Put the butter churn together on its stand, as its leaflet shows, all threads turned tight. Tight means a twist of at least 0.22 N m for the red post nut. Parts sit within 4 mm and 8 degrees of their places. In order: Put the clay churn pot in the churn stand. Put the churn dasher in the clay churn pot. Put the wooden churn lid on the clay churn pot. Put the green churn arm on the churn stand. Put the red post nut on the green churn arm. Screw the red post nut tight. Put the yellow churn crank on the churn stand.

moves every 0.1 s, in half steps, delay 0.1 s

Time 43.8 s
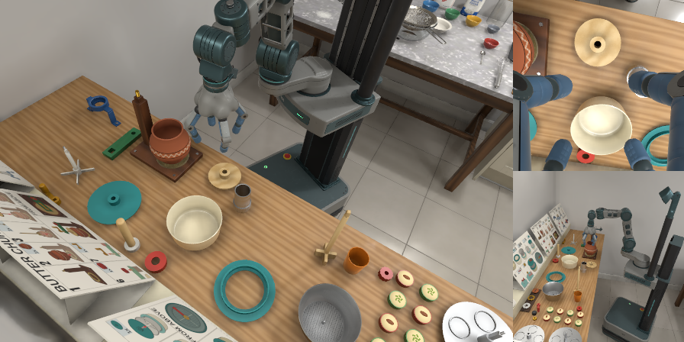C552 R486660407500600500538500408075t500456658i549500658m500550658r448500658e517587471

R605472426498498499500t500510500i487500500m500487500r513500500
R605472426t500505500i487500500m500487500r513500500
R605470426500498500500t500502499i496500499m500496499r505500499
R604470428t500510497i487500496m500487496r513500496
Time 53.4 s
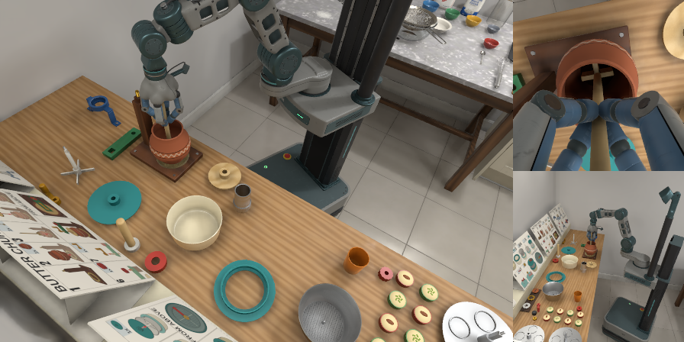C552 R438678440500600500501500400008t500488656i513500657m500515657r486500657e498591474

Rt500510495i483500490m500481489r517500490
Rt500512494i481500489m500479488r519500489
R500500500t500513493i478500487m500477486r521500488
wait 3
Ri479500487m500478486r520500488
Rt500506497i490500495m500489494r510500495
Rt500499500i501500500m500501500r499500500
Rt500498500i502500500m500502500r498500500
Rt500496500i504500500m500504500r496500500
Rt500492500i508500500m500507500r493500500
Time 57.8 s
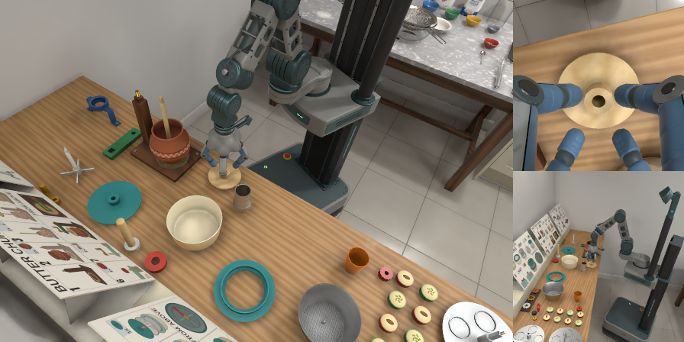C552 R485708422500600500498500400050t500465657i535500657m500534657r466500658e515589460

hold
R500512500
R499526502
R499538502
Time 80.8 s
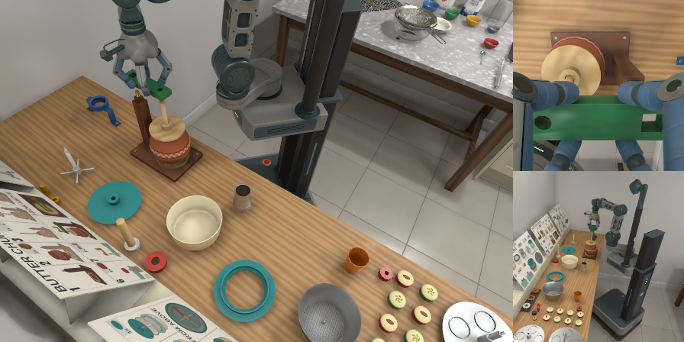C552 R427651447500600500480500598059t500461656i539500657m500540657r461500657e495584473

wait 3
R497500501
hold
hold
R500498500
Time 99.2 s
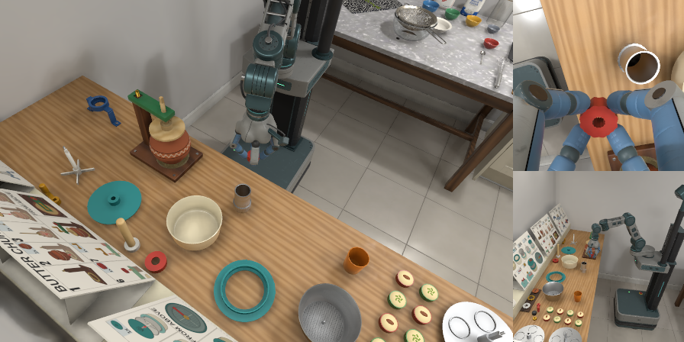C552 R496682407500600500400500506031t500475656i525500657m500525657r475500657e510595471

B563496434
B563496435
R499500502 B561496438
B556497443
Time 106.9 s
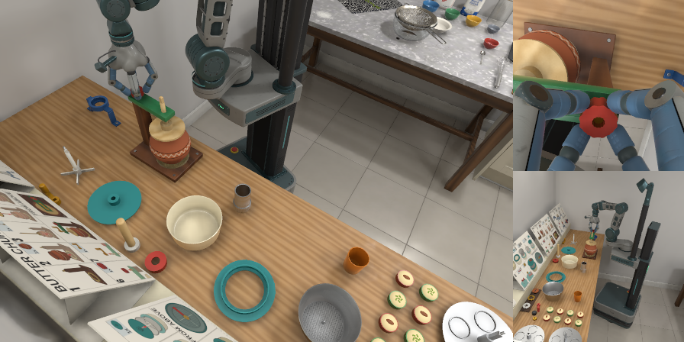C552 R416664455500600500488500599032t500475657i525500657m500526656r475500657e479584486

R499500502499608502500i486497493m501488495r516497493
R499500502500592500500i485497493m501488495r516497493
R499500502500562500500t500503499i492499497m500494498r508499497
R497500501500524500500t500501500i500500501m500501500r501500500
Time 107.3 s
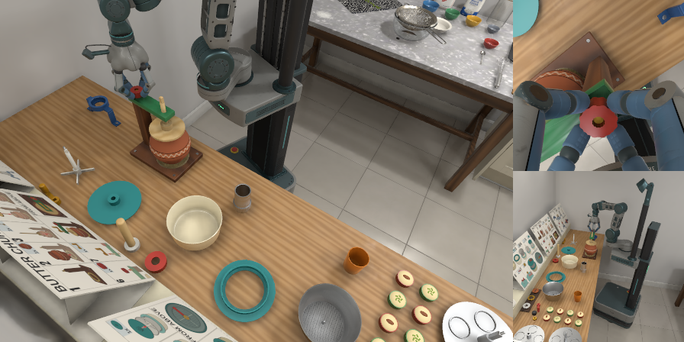C552 R416664455500600500551500586032t500475657i525500657m500526657r474500657e481584483

R500500500500486500500t500498500i502500500m500502500r498500500
R500502500500456500500t500496500i504500500m500504500r496500500
R500502500500426500500t500495500i504500500m500504500r496500500
R500500500500400500500i503500500
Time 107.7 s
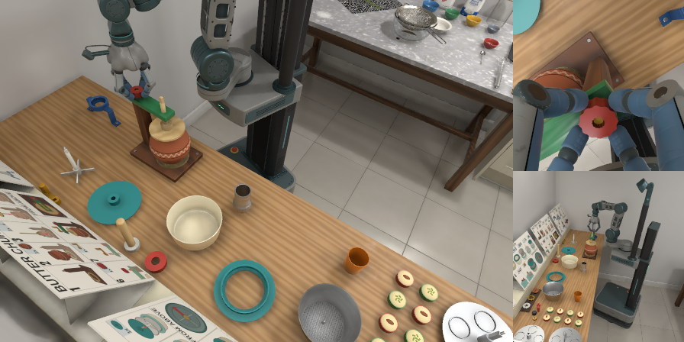C552 R416664455500600500525500597039t500471657i529500657m500529657r471500657e480584484

R500498500500386500500i503500500m500501500
R499500502500382500500t500498500m500501500r499500500
R499500502500380500500i502500500r499500500
R500500500500380500500m500501500r499500500
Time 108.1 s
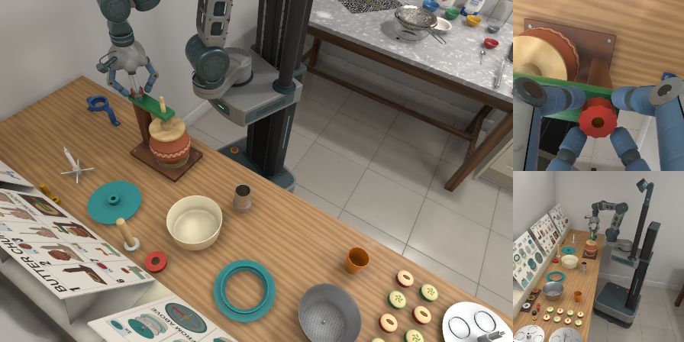C552 R416664455500600500453500588043t500468657i531500657m500531657r469500657e479585487

R500500500500382500500r499500500
R500500500500382500500r499500500
R500498500500380500500
R500498500501380498500
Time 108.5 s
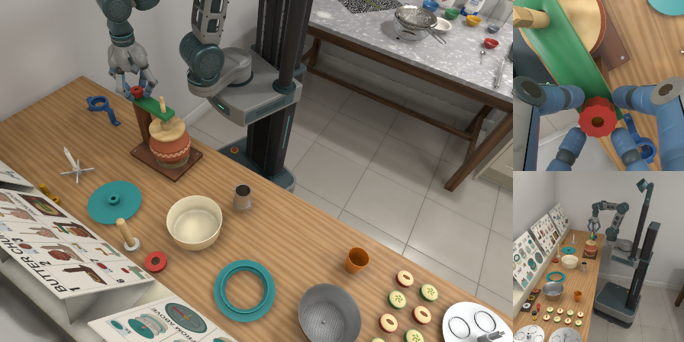C552 R416664455500600500400500508045t500468657i532500657m500532657r468500657e476585494

R500500500501382498500
R500500500500382500500
R500500500500382500500
R500500500500380500500
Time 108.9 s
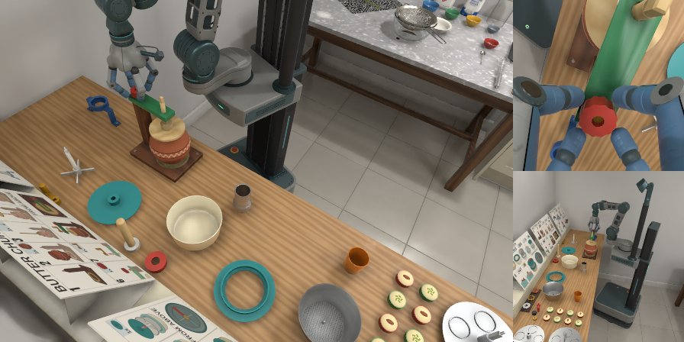C552 R416664455500600500430500429045t500468657i532500657m500532657r468500657e471586500

R500500500500380500500
R500500500500382500500
R500500500500382500500
R500500500501382498500
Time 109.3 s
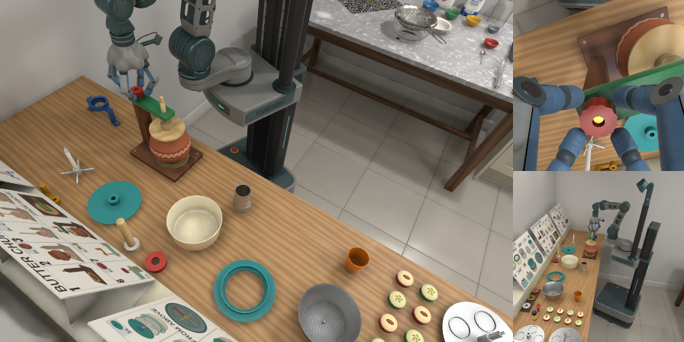C552 R416664455499600500511500401045t500468657i532500657m500532657r468500657e466586506

R499500502501380498500
R499500502500380500500
R500500500498382499500
R500498500498382499500
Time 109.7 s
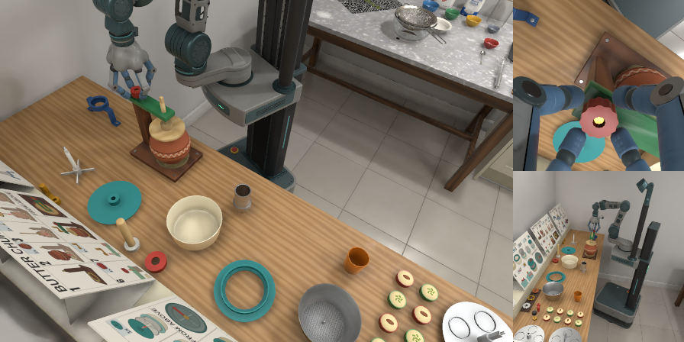C552 R416664455500600500584500445045t500468657i532500657m500532657r468500657e460585511

R500500500500382500500
R500500500500382500500
R500500500500392500500t500505500i495500500m500496500r505500500
R500500500500414500500
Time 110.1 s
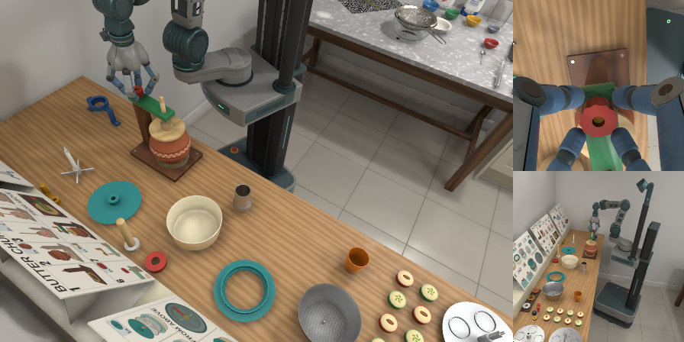C552 R416664455500600500596500527044t500468657i531500657m500531657r468500657e455585514

R500500500500444500500t500505500
R500500500498474499500t500504500i496500500m500496500r504500500
Rt500502499i497500499m500497499r504500499
Rt500506498i491500497m500492497r509500497
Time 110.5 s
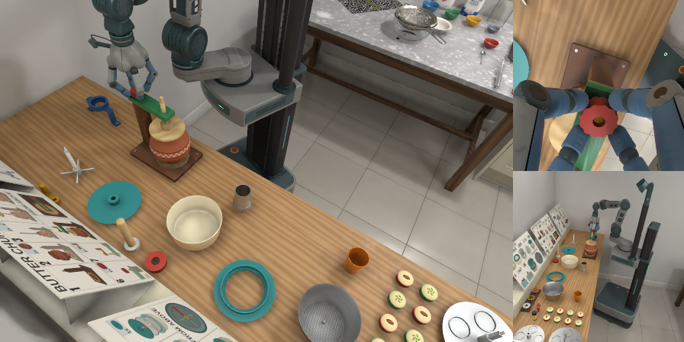C552 R416664455500600500586500551035t500473658i527500657m500527657r473500657e454584515

Rt500507497i489500495m500490496r511500495
R500500500500518500500
R500498500500546500500
R500498500502576501500
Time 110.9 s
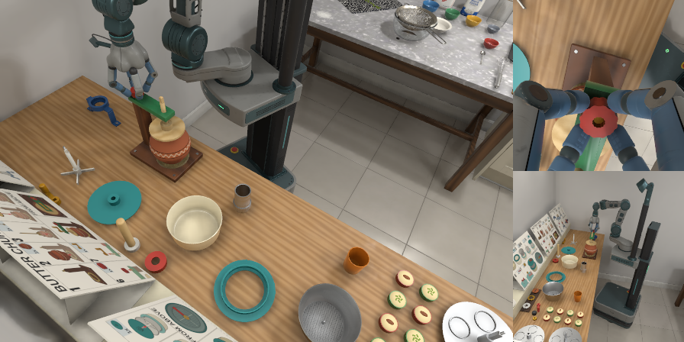C552 R416664455500600500593500537032t500475657i526500657m500526656r474500657e454585514

R500498500502598501500t500507497i488500495m500489496r511500495e522504486
R500498500500610500500t500508497i487500495m500488495r513500495
R500498500500614500500t500508496i486500494m500487494r514500494
R500498500500614500500
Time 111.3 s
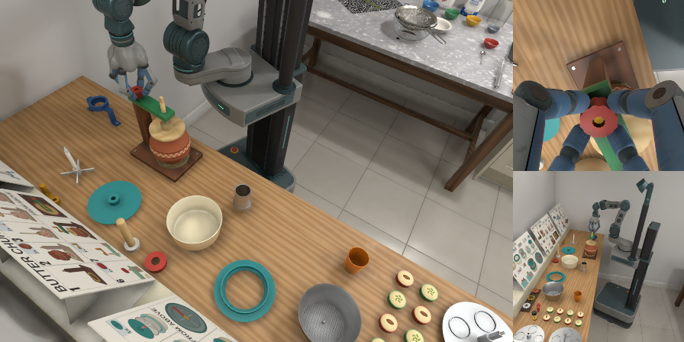C552 R416664455500600500592500461032t500475657i525500657m500526656r475500657e459585511

R500498500500612500500
R500498500500612500500
R500498500502612501500
R500498500502614501500
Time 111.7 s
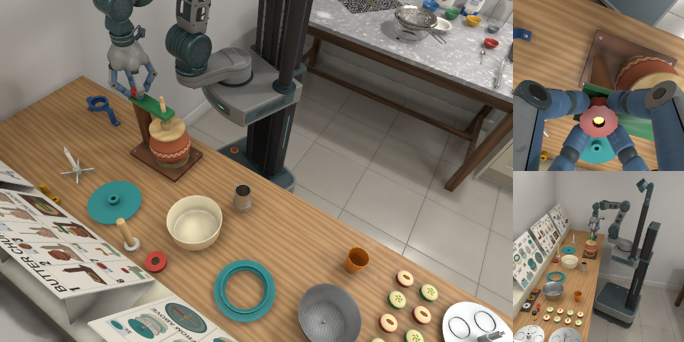C552 R416664455500600500534500406031t500475656i525500657m500526656r475500657e464586508

R500498500500614500500
R500498500500612500500
R500498500500612500500e526498468
R500498500500614500500
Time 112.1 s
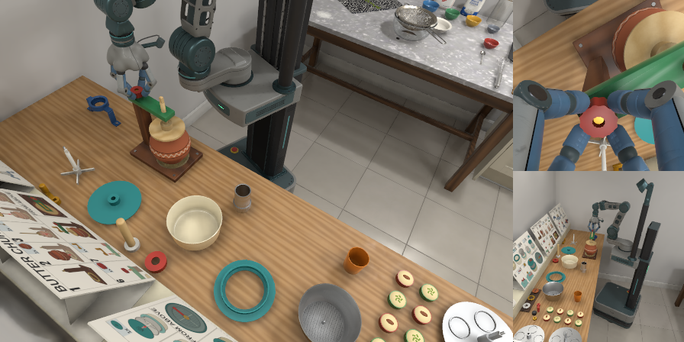C552 R416664455500600500453500412031t500475656i525500657m500525656r475500657e469586502

R500498500500614500500
R500498500500612500500
R500498500500612500500
R500498500500612500500
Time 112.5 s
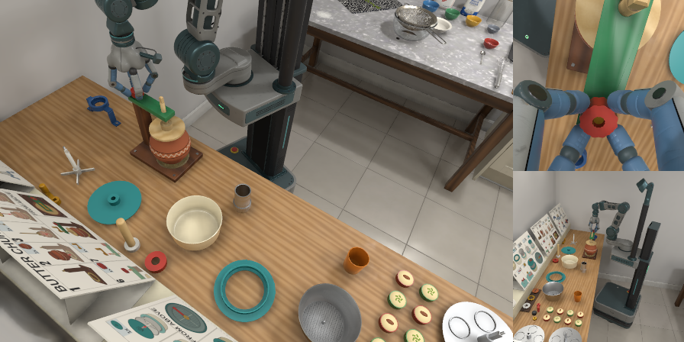C552 R416664455500600500403500476031t500475656i525500657m500525656r475500657e474585496

R500498500500612500500
R500498500500614500500
R500498500500614500500
R500498500500612500500
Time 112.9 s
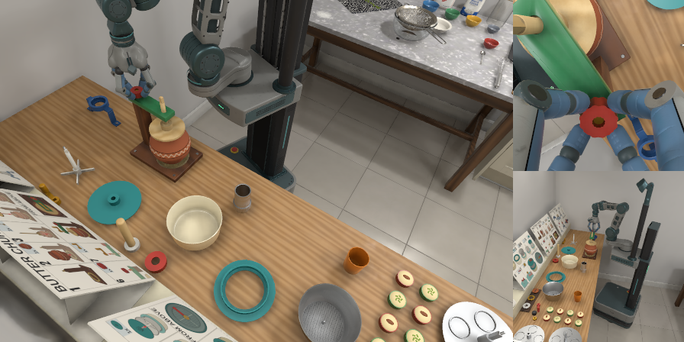C552 R416664455500600500412500547031t500475656i525500657m500525656r475500657e477585492

R500498500500612500500
R500498500500612500500
R500498500500614500500
R500498500500606500500
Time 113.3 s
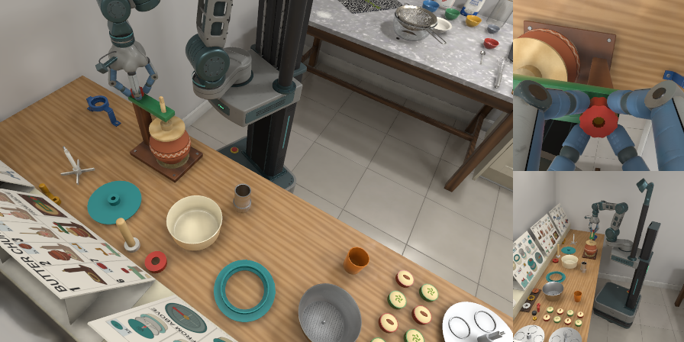C552 R416664455500600500486500599031t500475656i525500657m500526656r475500657e480584486

R500498500500590500500
R500498500500560500500t500504499i493500497m500494498r507500497
Rt500501500i501500500m500501500r501500500
R500498500500486500500t500498500i502500500m500502500r498500500
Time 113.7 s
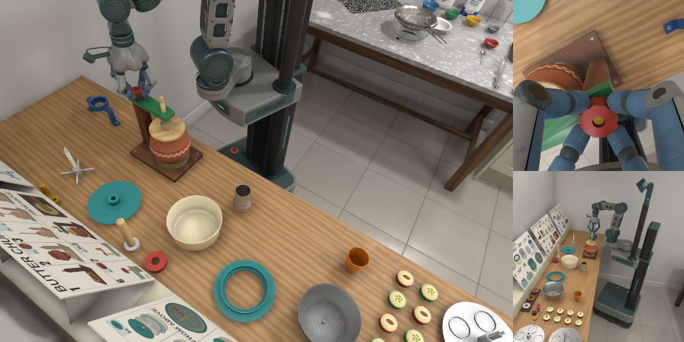C552 R416664455500600500531500595033t500474657i526500657m500526657r474500657e480584484

R500498500500454500500t500496500i504500500m500504500r496500500
R499500502500426500500
R499500502500402500500
R500500500500386500500t500498500i502500500r498500500
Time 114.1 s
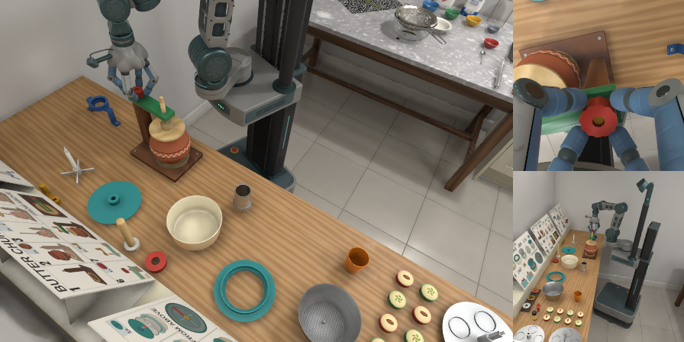C552 R416664455500600500482500598040t500470657i530500657m500530657r471500657e479584486

R500500500500382500500t500498500i502500500m500502500r498500500
R500500500500382500500r498500500
R500500500500380500500t500498501m500502501
R500500500500380500500
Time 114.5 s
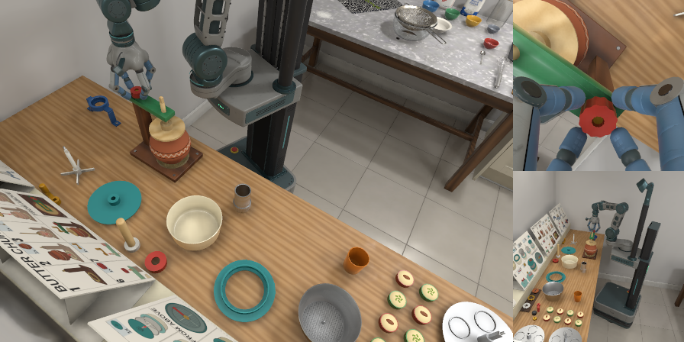C552 R416664455500600500412500548044t500468657i531500657m500532657r469500657e477585491

R499500502500380500500i501500501r499500501
R499500502501382498500
R500500500501382498500i501500500r499500500
R500500500500382500500
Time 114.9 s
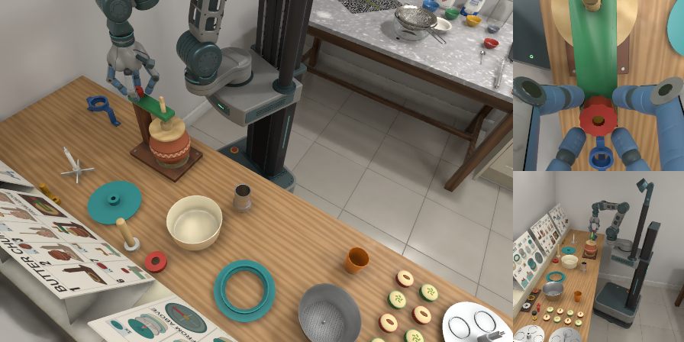C552 R416664455500600500407500463046t500467658i532500658m500532658r468500658e473585497

R500500500500380500500
R500500500500380500500
R500500500501382498500
R500500500501382498500
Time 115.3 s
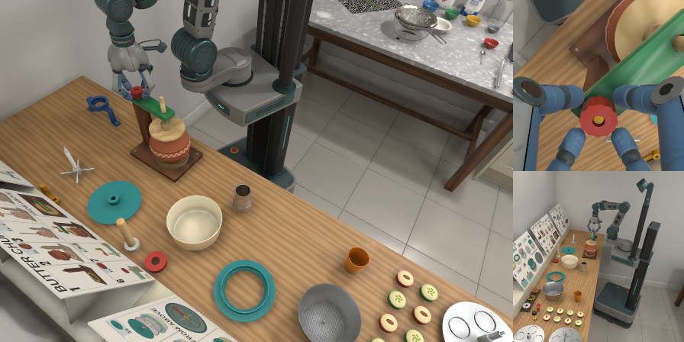C552 R416664455500600500469500405046t500467658i533500657m500532658r467500657e469586503

R500500500500382500500
R500500500498380499500
R500500500500380500500
R500500500500382500500
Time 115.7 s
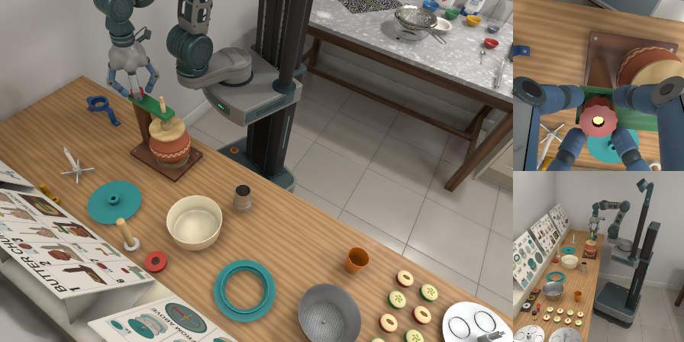C552 R416664455500600500545500411046t500467658i533500657m500532658r467500657e464586507

R500500500500382500500
R499500502500382500500
R499500502500382500500
R500498500500380500500
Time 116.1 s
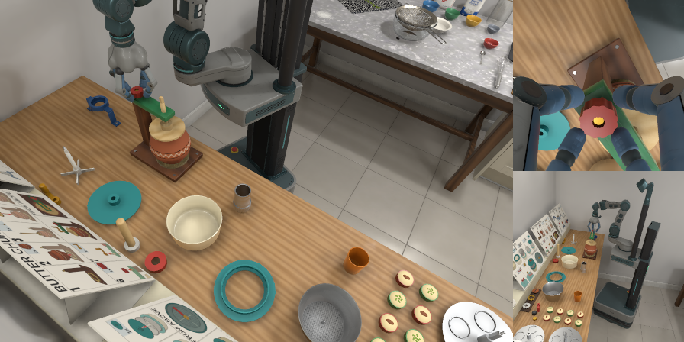C552 R416664455500600500597500477046t500467658i533500657m500532658r467500657e458585512

R500498500500380500500
R500500500500394500500t500506500i496500500m500495500r504500500
R500500500498414499500
R500500500498444499500t500506500i496500500m500495500r504500500
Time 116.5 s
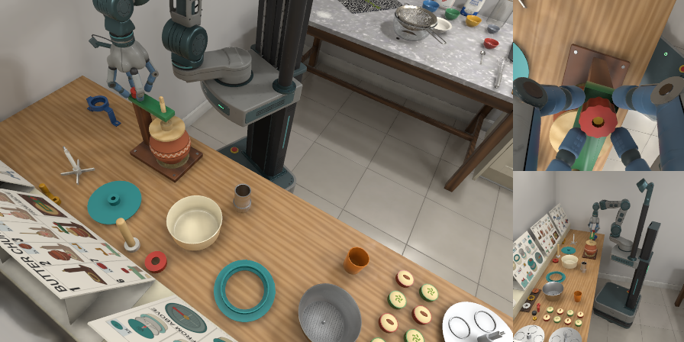C552 R416664455500600500583500555041t500470658i531500657m500531658r469500657e454584515

R500500500500474500500i496500500m500496500r504500500
Rt500502499i499500499m500498499r501500499
Rt500505498i494500498m500493497r506500498
Rt500509496i489500495m500488494r511500495
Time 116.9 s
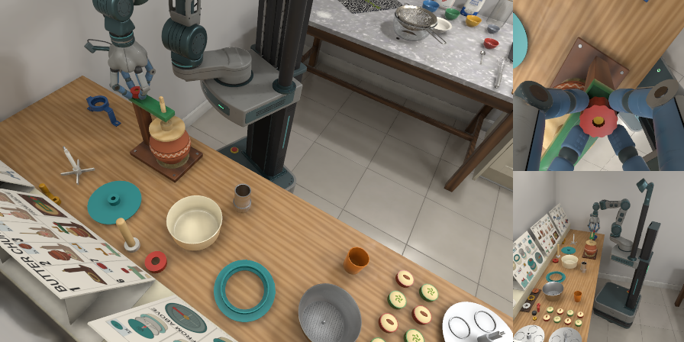C552 R416664455500600500572500570034t500474657i527500657m500527657r473500657e453584515

R500500500500518500500t500510496i487500495m500485494r513500495
R500500500500548500500m500486494
R500498500500578500500
R500498500500600500500
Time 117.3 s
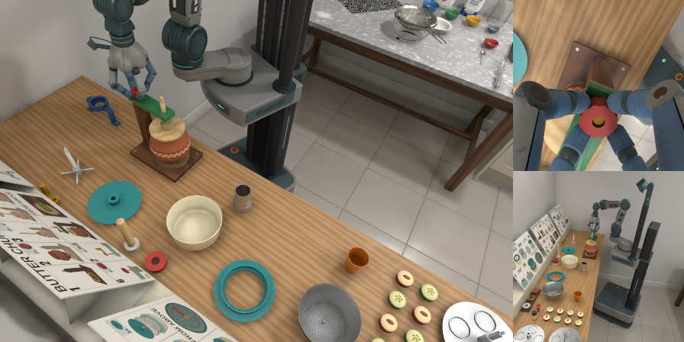C552 R416664455500600500590500544031t500475657i525500656m500526657r474500656e454584515

R500500500500614500500e526504484
R500500500500618500500
R500498500500618500500
R500498500500618500500
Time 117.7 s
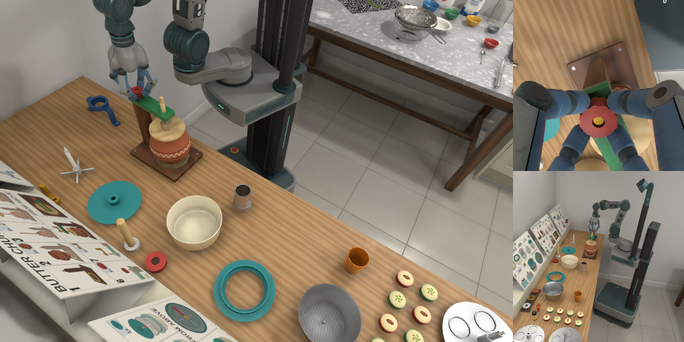C552 R416664455500600500592500461031t500475657i525500656m500526657r474500656e459585511

R500500500500620500500
R500500500500618500500
R500498500500618500500
R500498500501618498500
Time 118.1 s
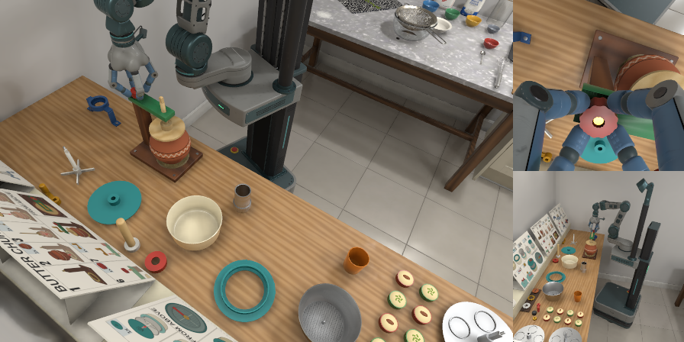C552 R416664455500600500529500404031t500475657i525500656m500526657r474500656e464586507

R500500500501618498500
R500500500500618500500
R500498500500618500500
R500498500500618500500
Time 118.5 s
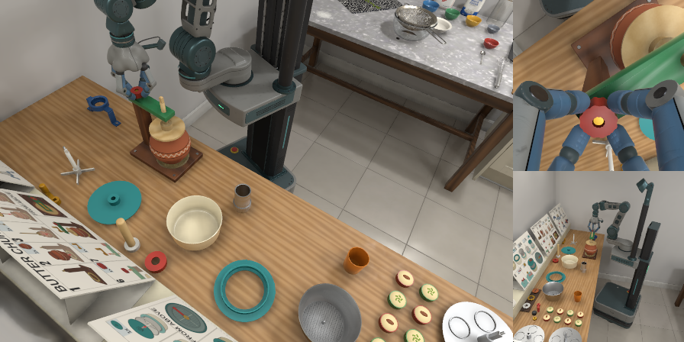C552 R416664455500600500445500416031t500475657i525500656m500526657r474500656e469586502

R500500500500618500500
R500500500500618500500
R500498500500618500500
R500498500500618500500
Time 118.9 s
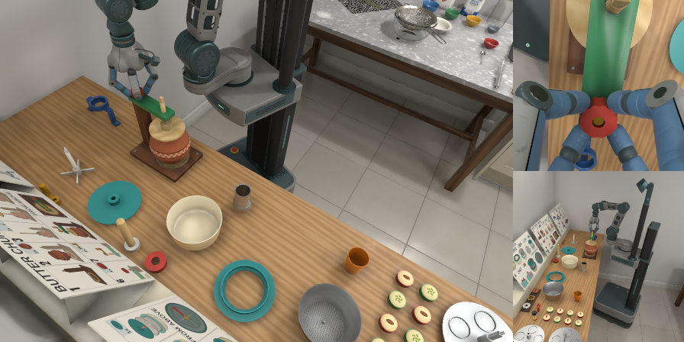C552 R416665455500600500403500477031t500475657i525500656m500526657r474500656e473586497

R500500500500618500500
R499500502500618500500
R499498502500618500500
R500498500500620500500
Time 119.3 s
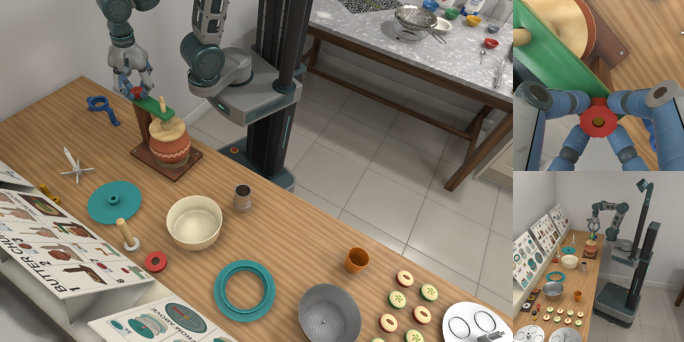C552 R416665455500600500420500560031t500475657i525500656m500526657r474500656e477585492

R500500500500620500500
R500500500500618500500
R500498500502608501500
R500498500502592501500
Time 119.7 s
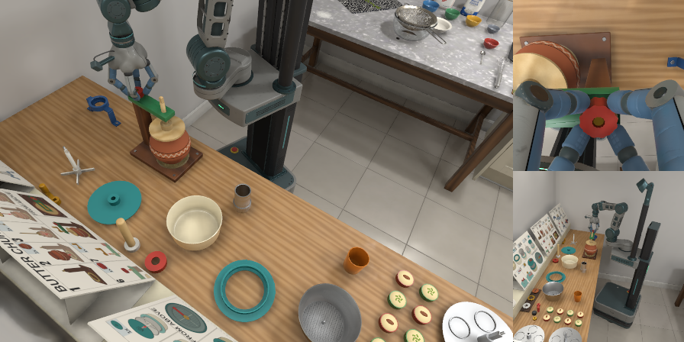C552 R416665455500600500504500600031t500475657i525500656m500526657r474500656e480584485

R500500500500562500500t500504499i494500498m500493498r506500498
R500498500500524500500t500499500i499500500m500499500r500500499
R500498500500486500500t500498500i502500500m500502500r498500500
R500500500500454500500t500496500i504500500m500504500r496500500
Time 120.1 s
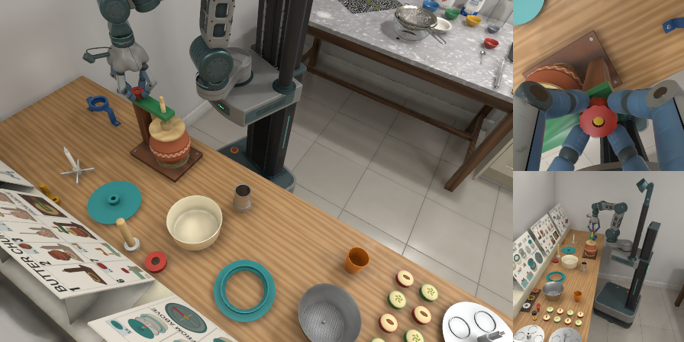C552 R416665455500600500529500596034t500474657i526500657m500527657r473500656e480584484

R500500500500426500500i504500500r496500500
R499500502500402500500t500497500r497500500
R499500502500386500500t500497500m500502500r499500500
R500500500500382500500i501500501m500502500r499500501
